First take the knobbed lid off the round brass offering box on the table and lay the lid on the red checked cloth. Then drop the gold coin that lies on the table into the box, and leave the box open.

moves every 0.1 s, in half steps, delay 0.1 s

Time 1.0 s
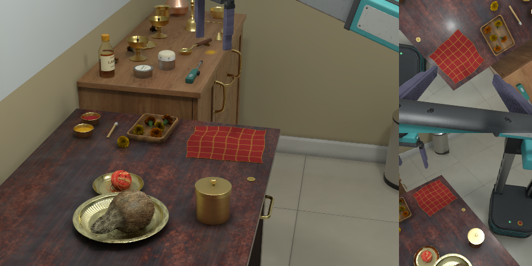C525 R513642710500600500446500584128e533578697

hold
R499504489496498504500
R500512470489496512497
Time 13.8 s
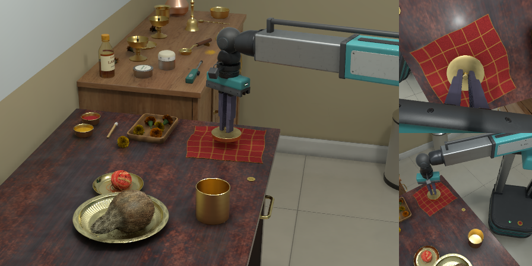C525 R525709704500600499425500566014e545636689

R502530510
R500516503
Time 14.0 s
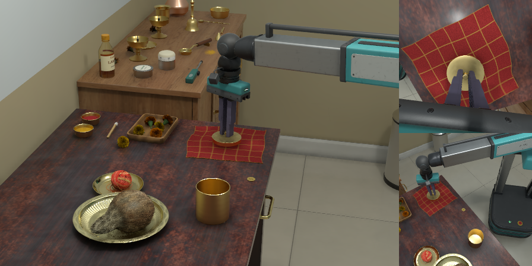C525 R525713706500600500425500566014e545640692

hold
hold
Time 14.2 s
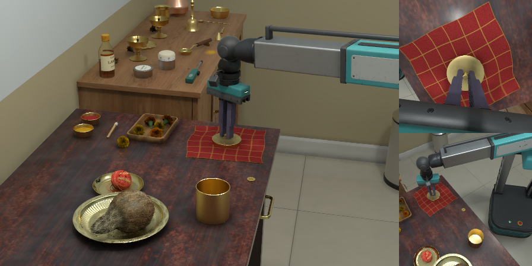C525 R525715707500600500425500566014e545642693

hold
hold
R500500500500500500521
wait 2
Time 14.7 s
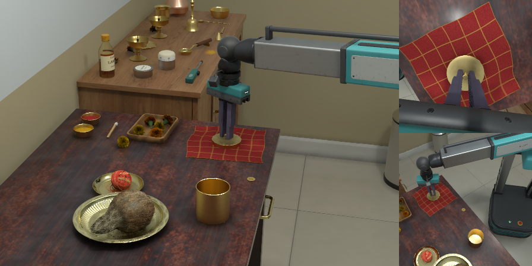C525 R525715707500600500425500566014e545642692

hold
hold
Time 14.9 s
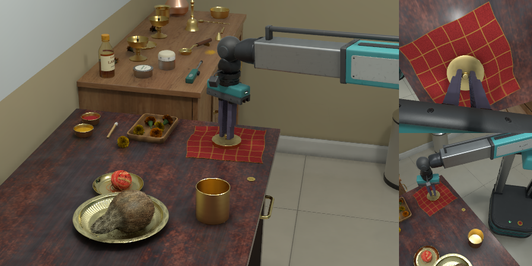C525 R525715707500600500425500566028e545642692

hold
R501498499500500500506
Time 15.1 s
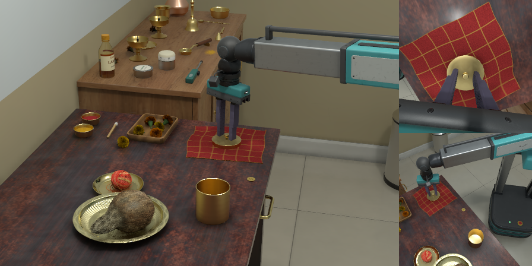C525 R525715707500600500425500566035e545642692

R501484496
R502466491
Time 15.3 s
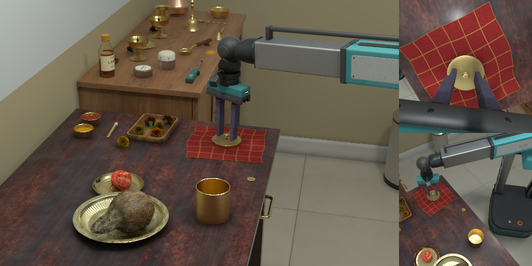C525 R525714706500600500425500566041e545642692

R506452473
R513448450
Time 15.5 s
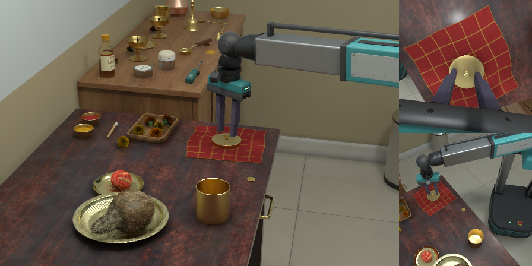C525 R525710705500600500425500566041e546639692

R518460422
R523480408
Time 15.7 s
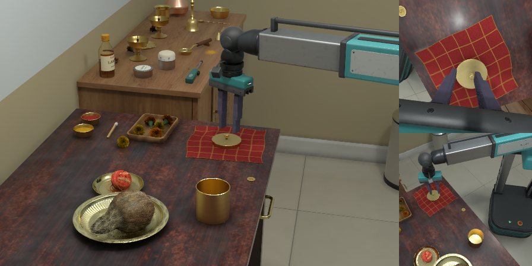C525 R527705699500600500425500566041e547634687

R524496401
R525506399
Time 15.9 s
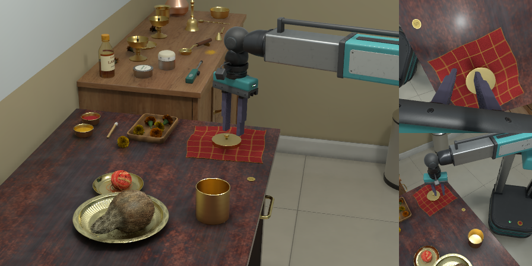C525 R529703689500600500425500566041e550632678

R525510399
R525512399
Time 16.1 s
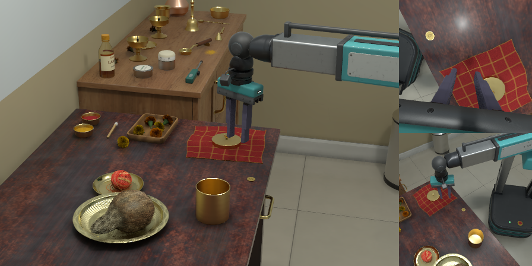C525 R532704678500600500425500566041e553633669

R525516399
R526522402
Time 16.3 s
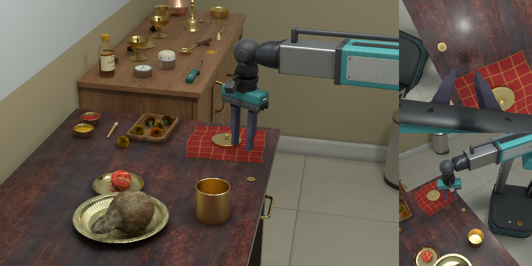C525 R535705668500600500425499566041e557633659

R522534415
R516540431
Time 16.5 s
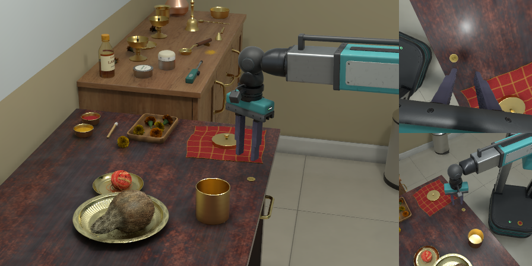C525 R538709656500600500425500566041e561637646

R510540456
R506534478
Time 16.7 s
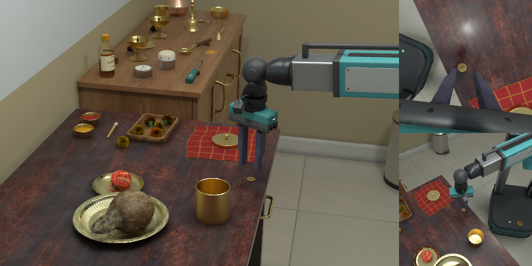C525 R539713651500600500425500566041e562639643

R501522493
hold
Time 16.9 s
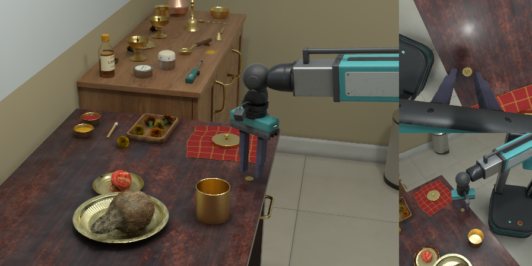C525 R540716650500600500425500566041e563642641

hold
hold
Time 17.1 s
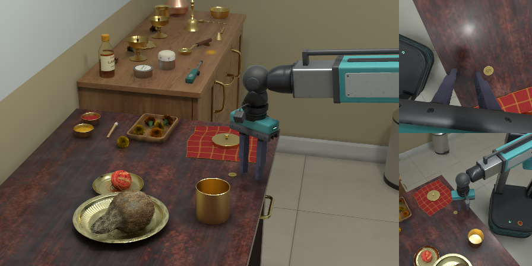C525 R539716650500600500425500566041e563643641

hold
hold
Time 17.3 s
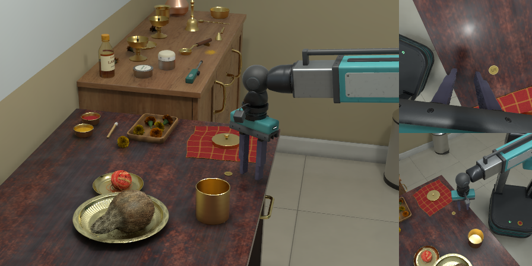C525 R539716650500600500425500566041e563643641

R485500508
R468500515
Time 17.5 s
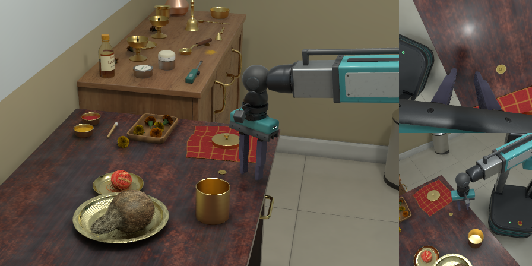C525 R539716650500600500425500566041e563643641

R454500521
R449500524
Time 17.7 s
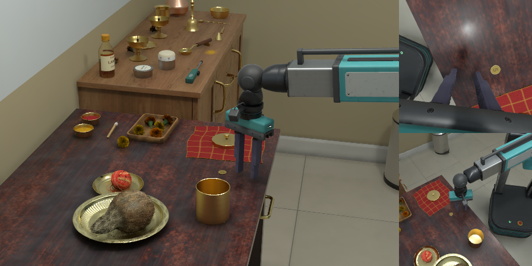C525 R535716652500600500425500566041e560643643

R454500521
R464500516
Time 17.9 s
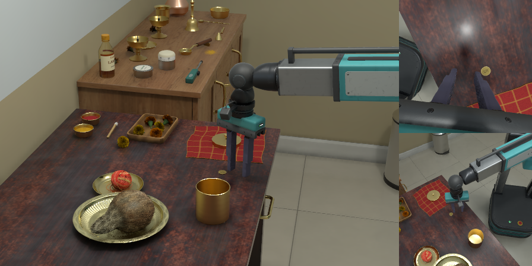C525 R530716654500600500425500566041e554643645

R482500508
R495500503
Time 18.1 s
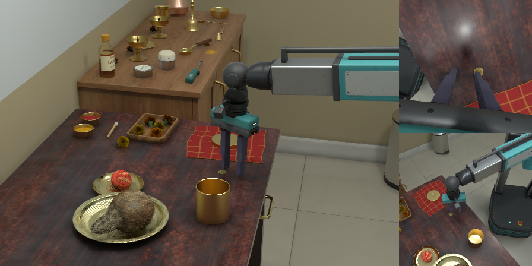C525 R526716656500600500425500566041e550643647

hold
hold
R486500506
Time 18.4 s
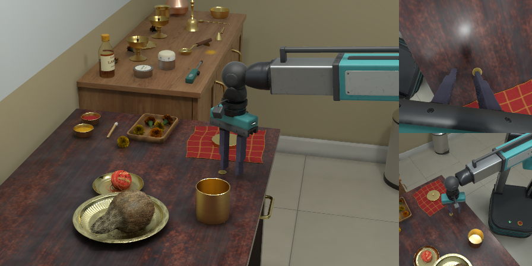C525 R526716656500600500425500566041e550643647

R472500513
R467500516
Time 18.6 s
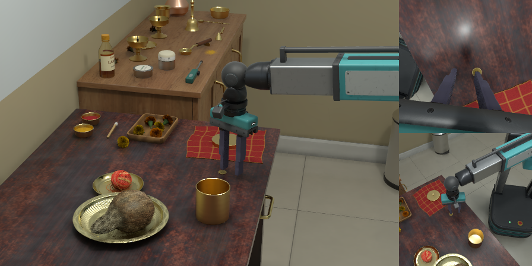C525 R526716656500600500425500566041e549643648

R472500513
R485498508
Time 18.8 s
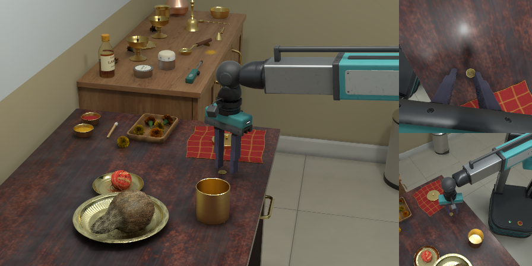C525 R521716658500600500425500566041e544643650

hold
hold
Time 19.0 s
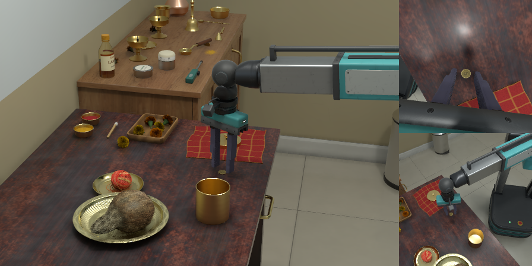C525 R520716659500600500425500566041e543643650

R500500500
hold
R500502500500500500494
R500504500
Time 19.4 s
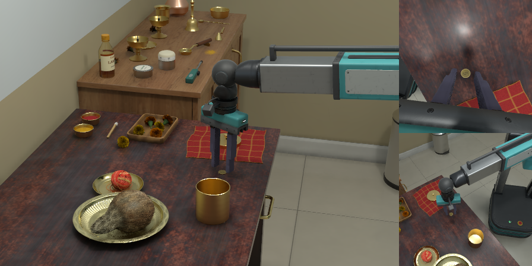C525 R520716659500600500425500566041e543643650

R500506500
R500508500
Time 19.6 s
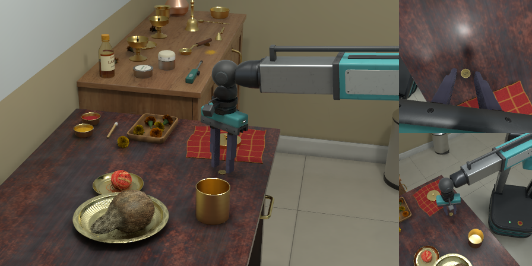C525 R520717659500600500425500566035e543643650

R500508500
R500510500
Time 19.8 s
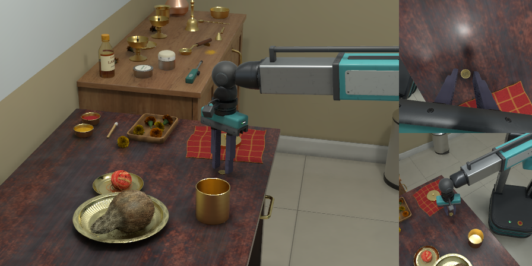C525 R520717659500600500425500566035e543644650

R500510500
R500510500
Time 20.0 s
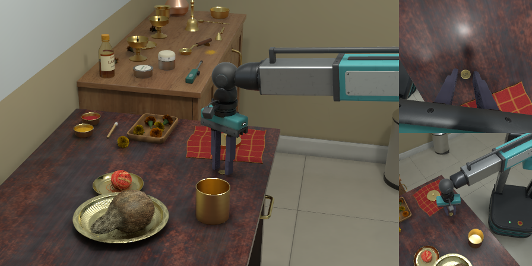C525 R520718659500600500425500566035e543645650

R500510500
R500512500
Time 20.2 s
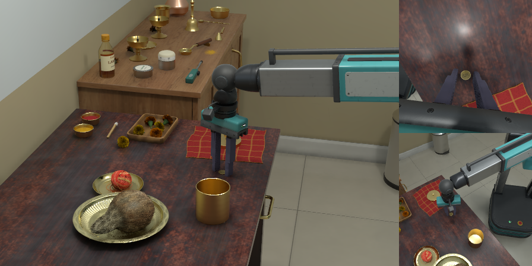C525 R520720659500600500425500566035e543646650

R500500500
hold
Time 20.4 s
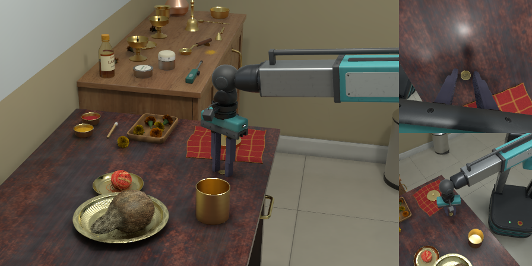C525 R520720659500600500425500566035e543646650

hold
hold
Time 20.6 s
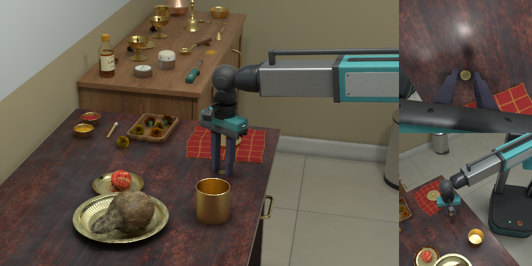C525 R520720659500600500425500566035e543646650

hold
hold
R500500500500500500465
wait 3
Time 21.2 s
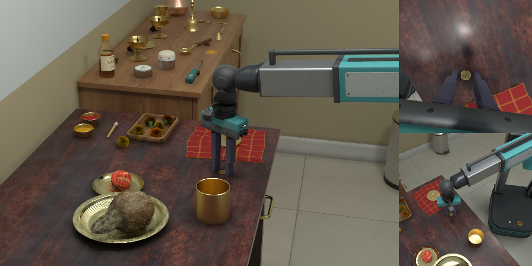C525 R520720659500600500425500566035e543646650

hold
hold
